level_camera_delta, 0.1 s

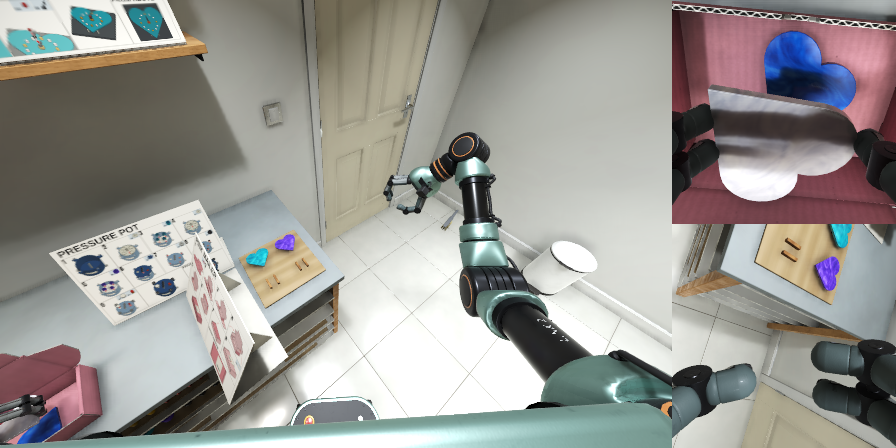R 173 465 502, -60 79 9, -71 -58 40, 28, tips 0 -23 130, 12 22 131, -12 23 131. L -769 718 -2, -5 99 9, -73 3 -68, 79, tips 0 50 145, 12 -46 147, -12 -46 147. Base. Head -3 48. Camera 1620, 0 74 67, 100 0 0

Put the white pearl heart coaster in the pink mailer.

R500500501500500500499t500500500i500500500m500500500 L486503493502499506485t500489499i500509500m500509500 B500500500
